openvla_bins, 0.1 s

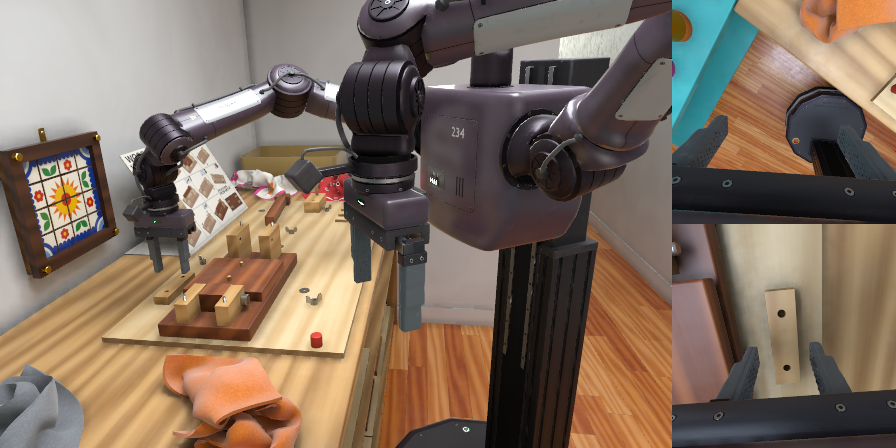R -343 89 989, 4 95 32, -98 -2 18, 50. L 53 76 522, 4 95 32, -34 -29 89, 110. Base. Camera 1279, -4 -95 -32

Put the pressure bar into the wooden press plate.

128 137 131 128 128 128 115 128 128 128 128 128 128 255 128 128 128
